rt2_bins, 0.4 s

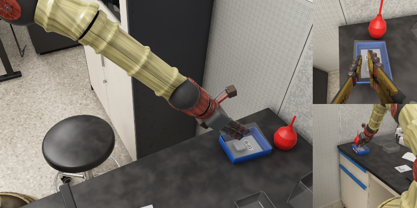R 374 -908 70, 41 -58 -70, -81 -59 1, 15. Camera -296 -858 747, 70 23 -68, 31 -95 0

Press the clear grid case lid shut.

0 129 129 122 128 128 128 226
